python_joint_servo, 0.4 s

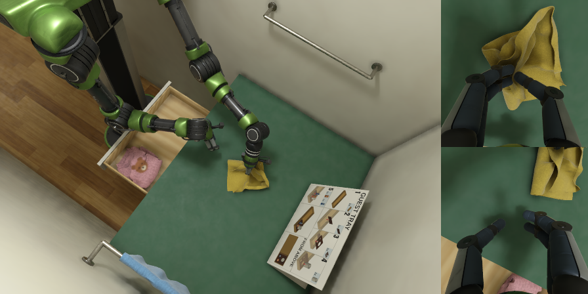R joints -16 3 110 33 -105 67, 510 -51 886, 43 5 -90, 61 -76 24, 30, tips 0 -24 146, 12 22 147, -12 23 147. L joints -20 40 50 32 -65 109, 710 -52 863, 17 4 -98, 18 -98 -1, 0, tips 0 8 142, 12 -8 144, -12 -8 145. Torso joints 638. Base. Camera 685 -501 2170, -10 33 -94, 85 51 9
right.servo_j([-0.273, 0.055, 1.916, 0.571, -1.825, 1.175])
right.gripper.move(0.030)
right.move_thumb(0.000, -0.024, 0.146)
right.move_index(0.012, 0.022, 0.147)
right.move_middle(-0.012, 0.023, 0.147)
left.servo_j([-0.351, 0.704, 0.879, 0.564, -1.128, 1.906])
left.gripper.move(0.000)
left.move_thumb(0.000, 0.008, 0.142)
left.move_index(0.012, -0.008, 0.144)
left.move_middle(-0.012, -0.008, 0.145)
torso.move(0.638)
base.move(0.000, 0.000, 0.000)

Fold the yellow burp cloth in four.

left.servo_j([-0.387, 0.697, 0.899, 0.525, -1.058, 1.964])
left.move_thumb(0.000, -0.010, 0.133)
left.move_index(0.012, 0.005, 0.138)
left.move_middle(-0.012, 0.006, 0.138)
